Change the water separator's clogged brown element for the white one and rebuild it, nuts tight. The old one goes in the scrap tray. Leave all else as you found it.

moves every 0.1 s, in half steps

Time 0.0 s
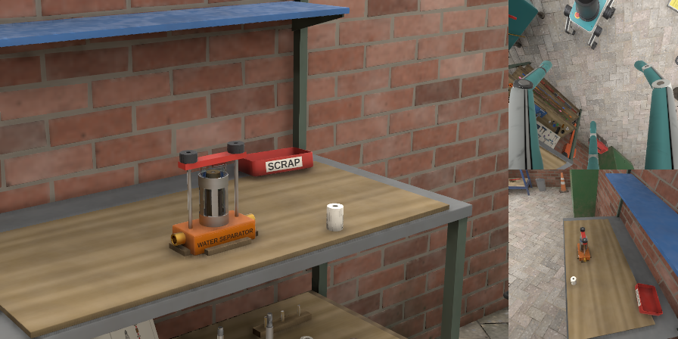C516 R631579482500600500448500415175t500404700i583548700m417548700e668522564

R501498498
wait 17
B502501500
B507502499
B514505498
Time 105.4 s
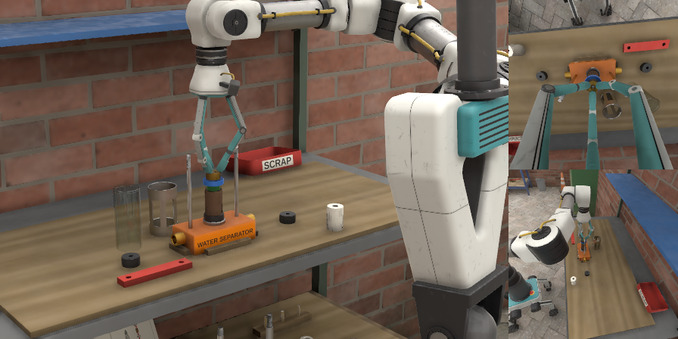C516 R477614647499600501401499483013t500486699i510507699m489505699e567542669

R501510496499348497500i504500502e501530509
R501510496499348497500m499506502e501532509
R501510496501348498500i504500502e498526506
R501510496501348498500i505500502m498505502e500526506
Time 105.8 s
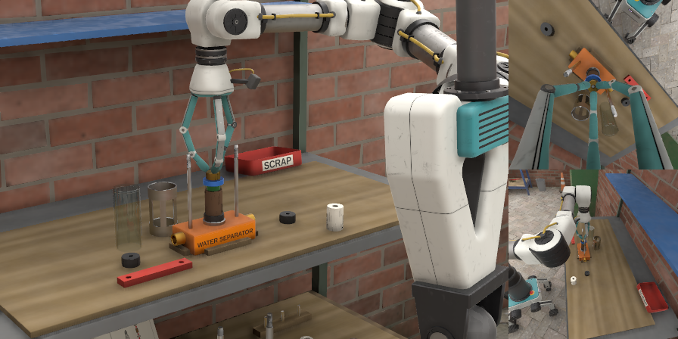C516 R477614647499600500447500415013t500486699i511506699m489507699e566546669

R503510497501348498500e498526506
R501510496501348498500e498528506
R503510499501348498500m497504502e500522504
R503510497500348500500e502522505
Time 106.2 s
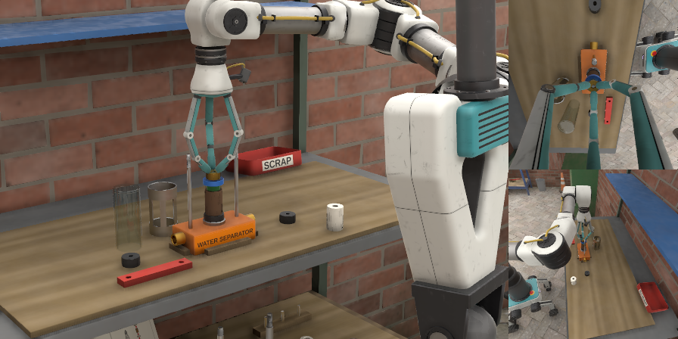C516 R477614647500600500527500404013t500486699i511507699m490507699e566549670

R503510497500348500500i505500502e502522505
R501510498500348500500m496503502e502524505
R501510498503348499500e499522504
R501510498502348501500e500524504
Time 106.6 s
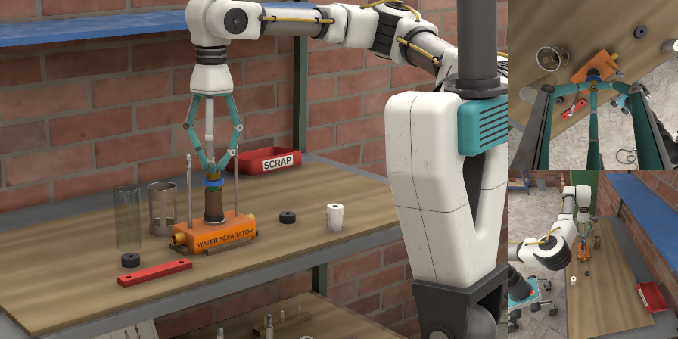C516 R477614647500600500590500456014t500486699i511507699m490507699e566551670

R501510498500360500500m495503502e500524504
R501510498500380500500e499522504
R501506498500414500500i506499502e501512503
R501496498500448500500
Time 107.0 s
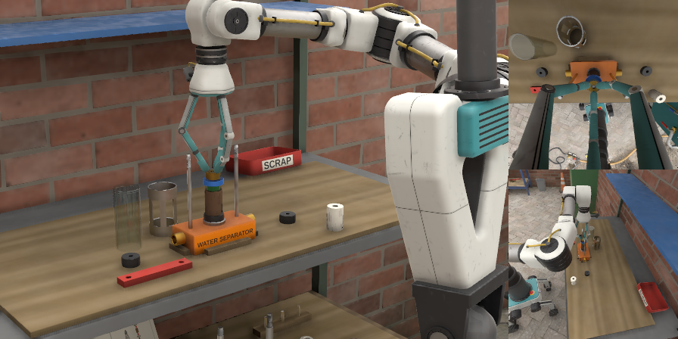C516 R477614647500600500598500517014t500486699i511507699m489508700e565553671

R501490498500490500500m495502502
R501490498500530500500m499499500
R501492496500572500500i503500501m503497499
R501494496500610500500i497500499m503498498e503488499
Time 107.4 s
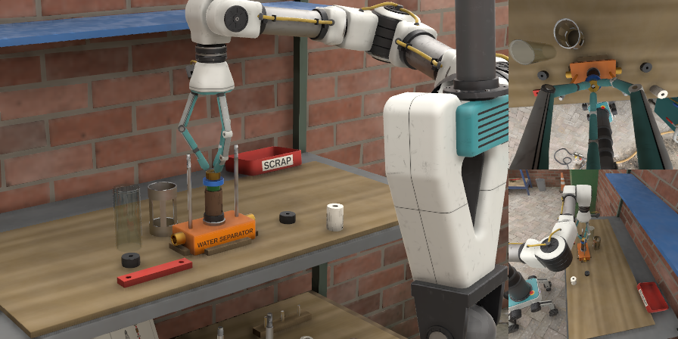C516 R477613647500600499600500500018t500486699i516506701m487508701e566553671

R501496496501636498500i496500499
R500496496501650498500i496500498m501499499
R500498496501656498500i498500499e505482498
R499498497500658500500
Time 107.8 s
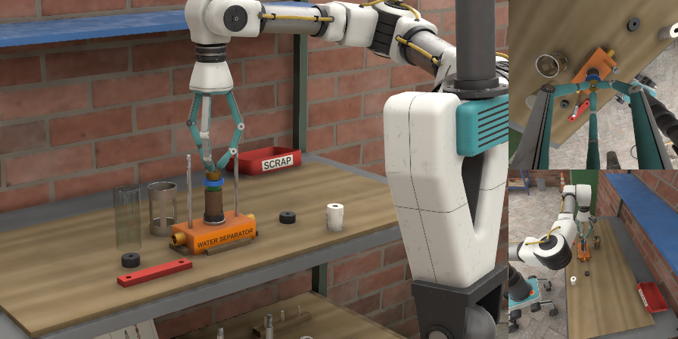C516 R477613647500600500568500426014t500486699i512506699m488507699e566550670

R501498498500660500500
R501498496500660500500
R501498498501660498500e503480497
R499498497501658498500
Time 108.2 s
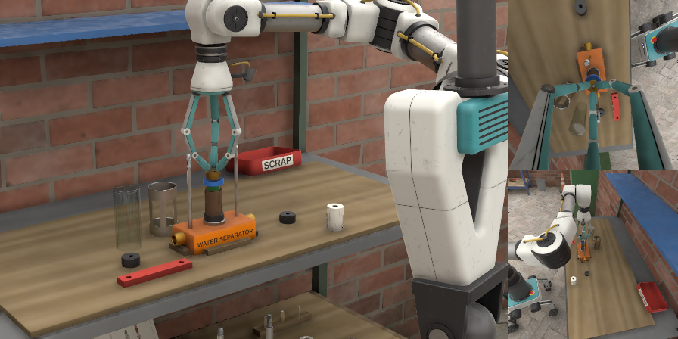C516 R477613647500600500486500401014t500486699i512506699m488507699e566548670

R500498496500658500500e501474496
R501498496500658500500
R501498498500658500500e506478496
R501496498500660500500
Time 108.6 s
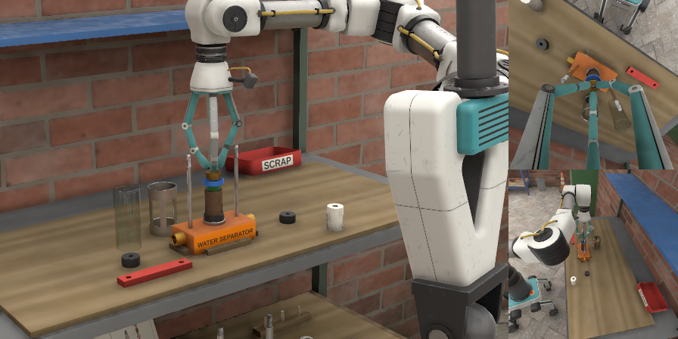C516 R477613647500600500415500448014t500486699i512506699m488507699e567544669

R501496496500660500500
R500498496500660500500e502480494
R499498497500658500500
R501498498500658500500e501474492
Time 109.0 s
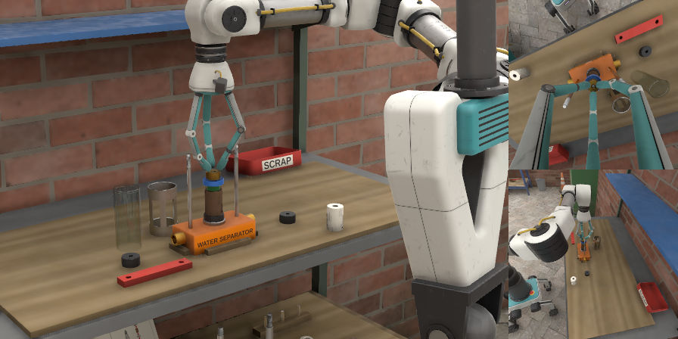C516 R477613647500600500406500534014t500486699i512506699m488507699e567540668

R501496496500658500500
R501498496500658500500e504472491
R501498496500658500500
R499498497500658500500e503468488
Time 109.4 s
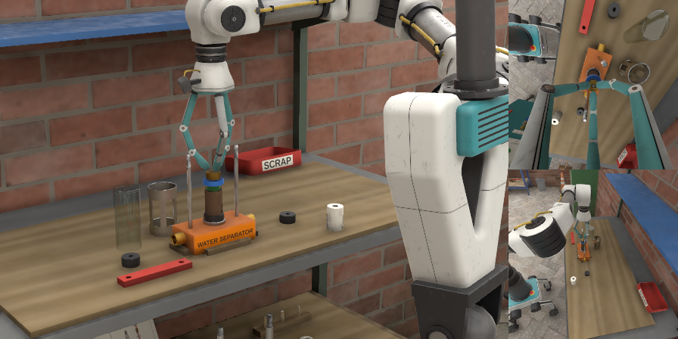C516 R477613647500600500466500594014t500486699i512506699m488507699e567535666

R499498497500660500500
R501498498500660500500
R501498498500646500500e500476489
R501498498500622500500
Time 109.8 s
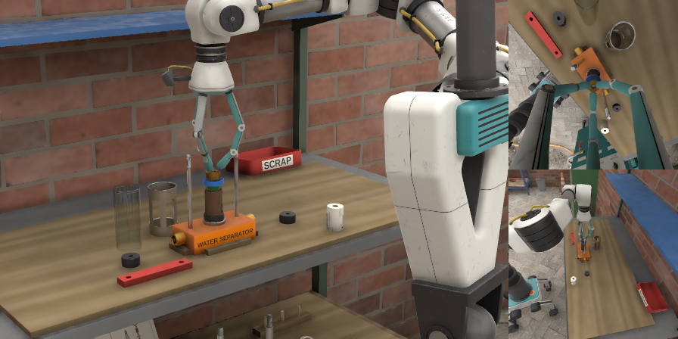C516 R477613647500600500549500587014t500486699i512506699m488507699e567530664

R501498496500586500500
R500496496500550500500
hold
hold
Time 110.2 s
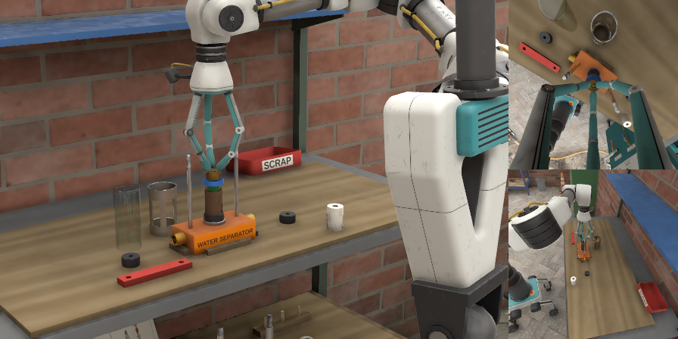C516 R477613647500600499572500569014t500486699i512506699m488507699e567528663

hold
hold
R501508496
R501518498500496500500
R501518498500474500500
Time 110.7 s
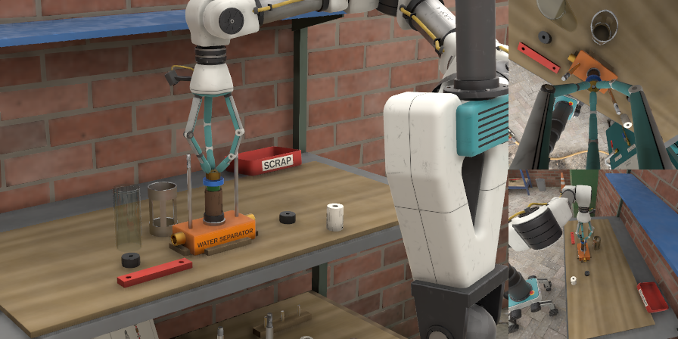C516 R477614647500600500572500570014t500486699i511506699m488507699e567529663

R501512498500446500500e500514506
R501510496500406500500
R501508496500374500500
R501508496500354500500i502500502e502540518
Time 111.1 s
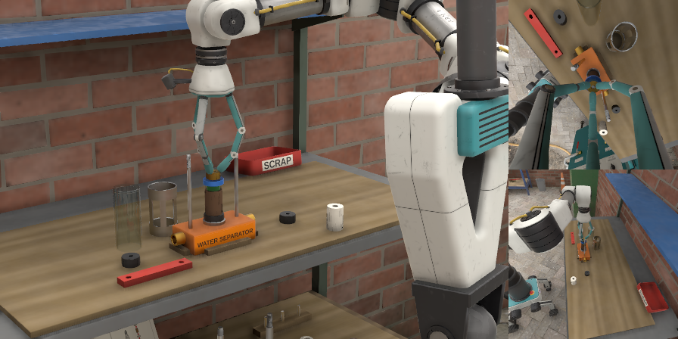C516 R477614647500600500528500596014t500487699i510507698m487506699e567531665

R501508496500344500500e500536515
R501508498500342500500m502501500e499532513
R501508496500340500500i503500502e501534513
R501508496500340500500e499534513
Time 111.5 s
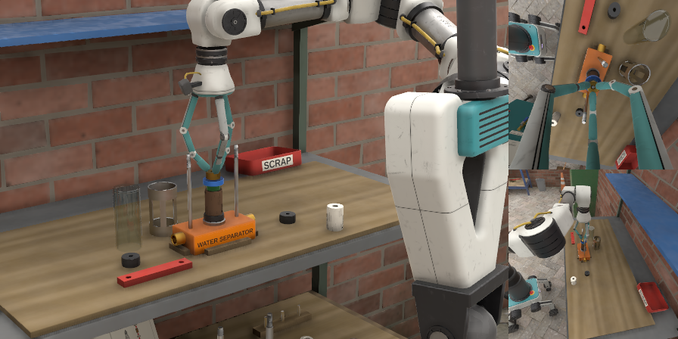C516 R477614647499600500445500584014t500487699i510507698m487506699e567535666

R501508496500338500500i504500503m503501501e499536513
R501508496501338498500e497538512
R501510496501340498500i505500503e496532509
R501510496501340498500e494532509
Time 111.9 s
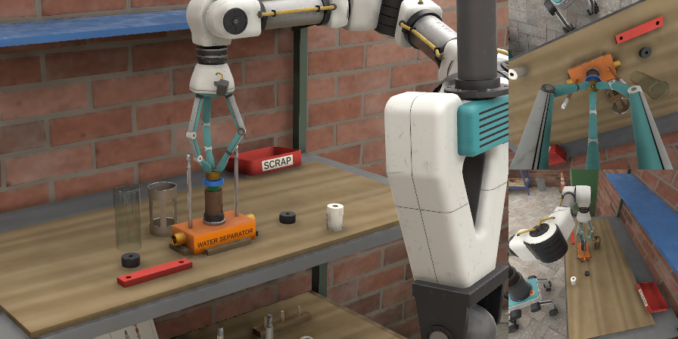C516 R477614647499600500401499510013t500486699i510506699m488506700e567540668

R501510496501340498500i505500502m503502499e497528507
R501510496501340498500i506501502e496534509
R501510496501340498500e497530507
R503510497501340498500e499532508
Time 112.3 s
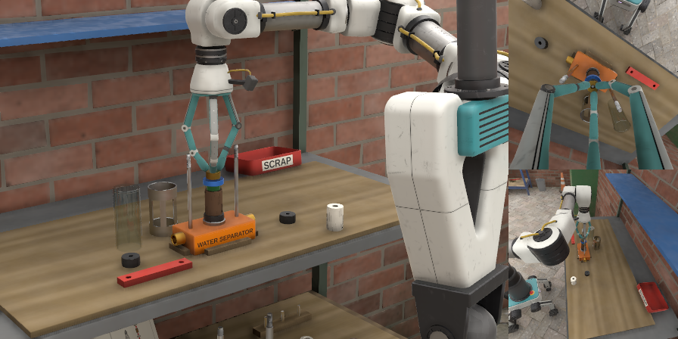C516 R477614647500600500429499430013t500486700i510506699m489508700e567544669

R503510499500340500500i507501503e501526507
R503510499500340500500e498526506
R503510499500338500500t500501500m501499499e501528507
R501510498502338501500i508501503e498528506
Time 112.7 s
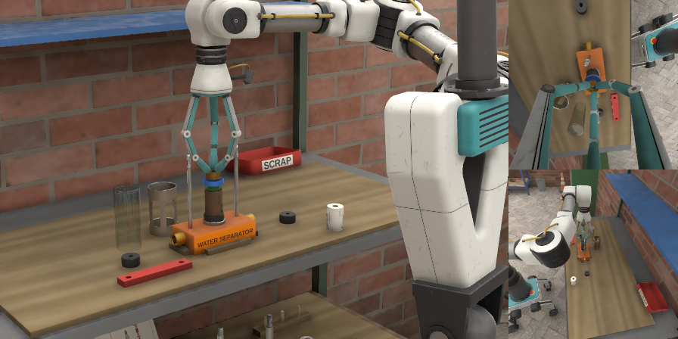C516 R477614647500600499510499400013t500486700i510506699m489508699e566547670

R501510498502340501500e496528505
R501510498502340501500i508502504m500499500e500522504
R501510498500340500500
R503510499500340500500m499499501
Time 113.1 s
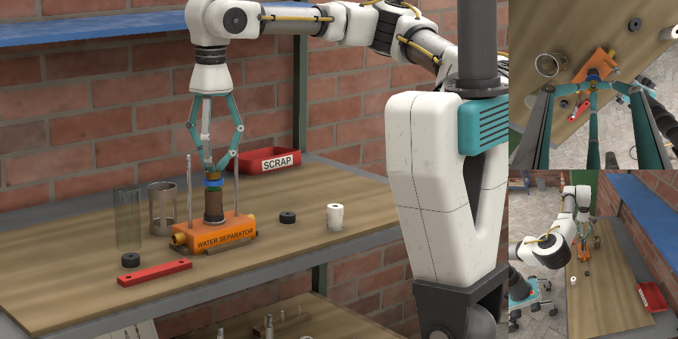C516 R477614647500600500583500444013t500487700i511507699m490507699e566550670

R503510499500344500500
R501510498500364500500i508501504m499500500e500522504
R501508498500390500500e505512504
R501500498500430500500i509501504e504502501
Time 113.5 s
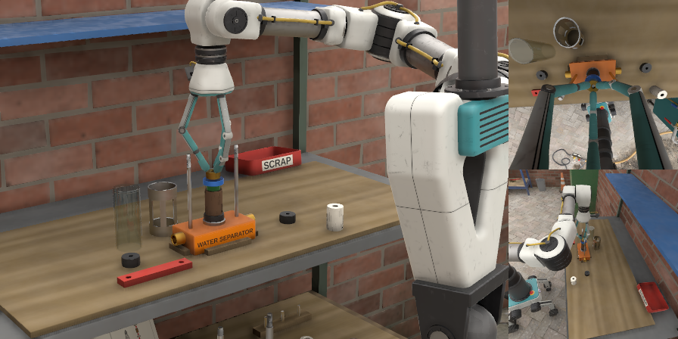C516 R477614647500600500599500514013t500487700i511507700m488507699e565553670

R501492498500468500500
R500490500500512500500
R500492500500550500500i508502502
R501494498500592500500i496500498
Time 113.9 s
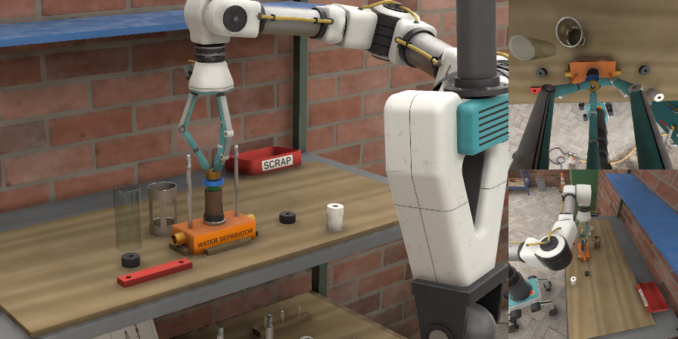C516 R477613647501600500600499507019t500487700i519508703m488507699e565552670

R501494496500624500500i493499497e506488500
R500496496500646500500i494499497
R500496496500654500500e503478497
R500498496500658500500
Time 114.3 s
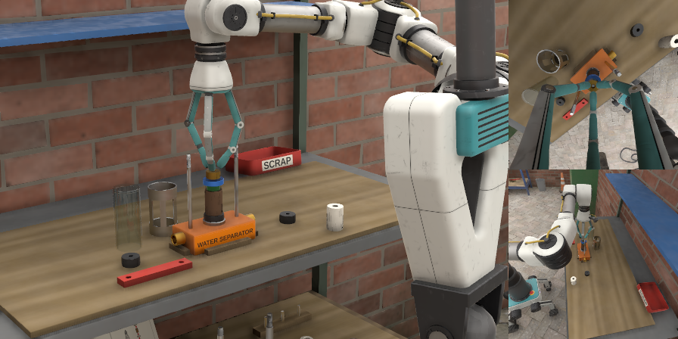C516 R477612647500600500575500434014t500487700i512507699m488507699e566550670

R501498496500658500500
R501498496501658498500
R501498498501658498500e503480497
R499498497501658498500
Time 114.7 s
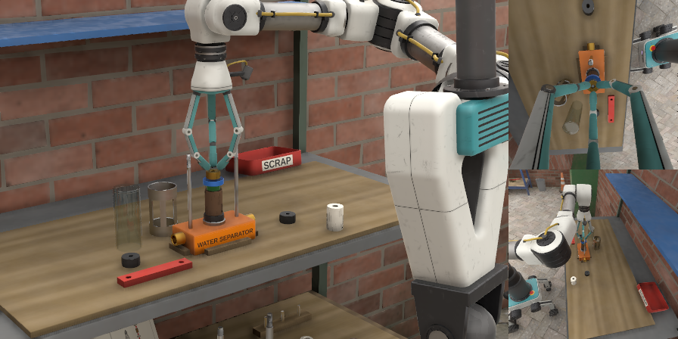C516 R477612647501600500497500400014t500487700i512507699m488507699e566547670

R499498497500660500500e504474495
R501498496500660500500
R501498498500660500500
R501498498500658500500e504478495
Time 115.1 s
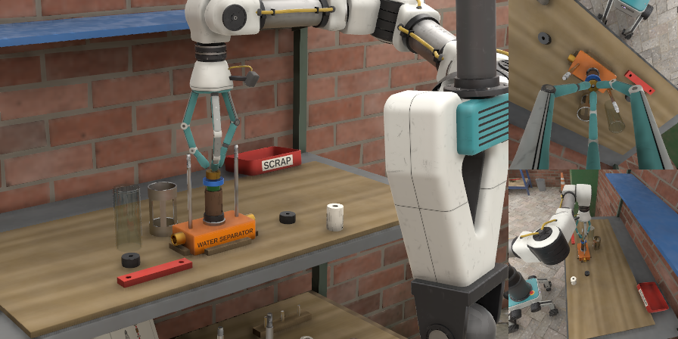C516 R477612647500600499421500439014t500487700i512507699m488507699e567543669

R501498498500658500500
R501498496500658500500
R501498496501658498500e503476493
R501498496500658500500
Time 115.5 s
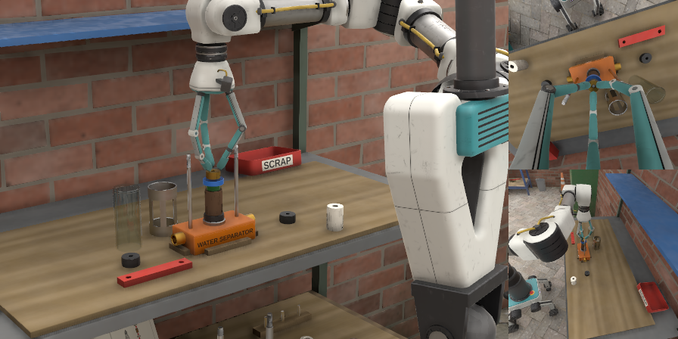C516 R478613647500600500403500522014t500487700i512507699m488507699e567539668

R499496497500658500500e502470490
R500498496500660500500
R499496497500660500500e500472489
R501498496498660499500
